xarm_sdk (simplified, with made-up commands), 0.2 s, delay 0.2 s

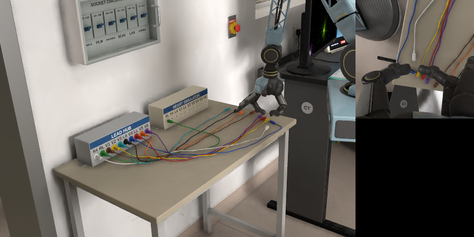R 399 -288 70, 5 -8 -100, 98 -19 6, 16, tips 0 -21 158, 30 125 157, 0 18 160, -30 125 157. Base. Camera 260 1490 799, 27 -88 -38, -96 -27 -6
arm.set_servo_cartesian([399.0, -288.2, 69.5, 176.5, 4.0, 78.9])
arm.set_gripper_position(87)
arm.move_thumb(0.0, -20.8, 157.9)
arm.move_index(30.3, 124.9, 156.9)
arm.move_middle(0.0, 18.0, 160.0)
arm.move_ring(-30.3, 124.8, 156.7)
base.move(0.0, 0.0, 0.0)

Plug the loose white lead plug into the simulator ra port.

arm.set_servo_cartesian([399.4, -287.0, 63.8, 176.5, 4.1, 79.1])
arm.move_thumb(0.0, -20.7, 157.9)
arm.move_index(30.3, 124.8, 156.9)
arm.move_middle(0.0, 17.9, 160.2)
arm.move_ring(-30.3, 124.9, 156.8)
base.move(0.1, 0.0, 0.0)
